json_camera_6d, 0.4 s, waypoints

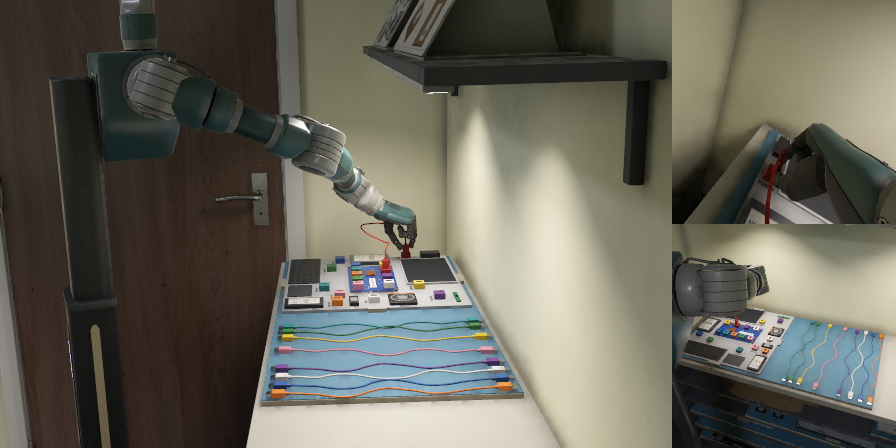R 176 52 2105, 19 89 40, 98 -22 1, 3, tips 16 35 124, 15 63 126, 7 43 67, -10 41 60, -21 40 54. Camera 593, -3 -97 -23
{"arm": {"position": [0.176, 0.052, 2.105], "rotation": [-0.099, -0.392, 0.914, 0.976, -0.218, 0.012], "gripper": 0.003, "thumb": [0.016, 0.035, 0.124], "index": [0.015, 0.063, 0.126], "middle": [0.007, 0.043, 0.067], "ring": [-0.010, 0.041, 0.060], "little": [-0.021, 0.040, 0.054]}}

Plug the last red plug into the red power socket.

{"arm": {"position": [0.175, 0.052, 2.105], "rotation": [-0.100, -0.392, 0.914, 0.976, -0.219, 0.013], "gripper": 0.005, "thumb": [0.016, 0.034, 0.124], "index": [0.015, 0.065, 0.126], "middle": [0.007, 0.043, 0.069], "ring": [-0.010, 0.041, 0.062], "little": [-0.022, 0.040, 0.055]}}
